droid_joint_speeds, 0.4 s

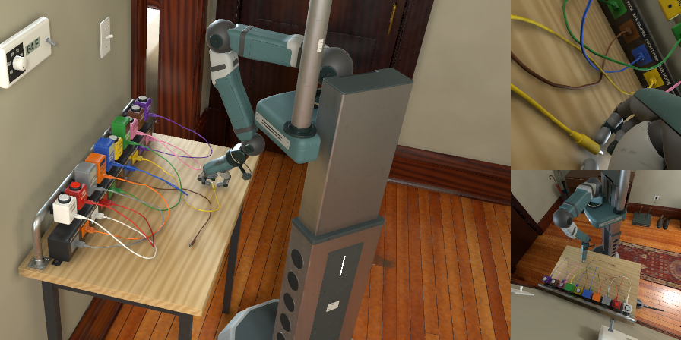R joints -40 81 127 -68 -24, 324 211 -2, 22 -13 -97, 52 85 0, 10, tips 17 29 107, 18 65 108, 7 44 73. Torso joints 857. Base. Camera -1180 1057 1216, 69 -46 -55, -49 -86 11

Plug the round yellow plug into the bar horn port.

[-0.05, 0.03, 0.03, -0.10, -0.14, 0.89, 0.000, 0.000, 0.000, 0.000, 0.000, 0.000, 0.000, 0.000, 0.000, 0.000, 0.000, 0.000, 0.000]
